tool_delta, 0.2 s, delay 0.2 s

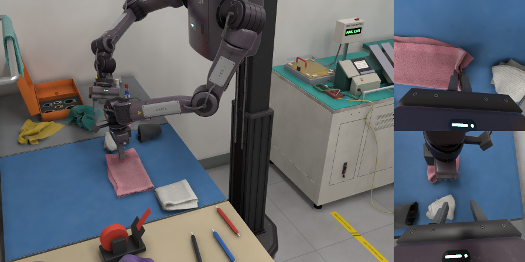R -374 818 1518, -4 87 -49, -88 -26 -40, 52. L -298 925 1412, 1 100 0, -42 0 91, 6. Base. Camera 1744, 0 50 86, 100 1 0

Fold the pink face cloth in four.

R500500500 L500500500500500500499 B500500500
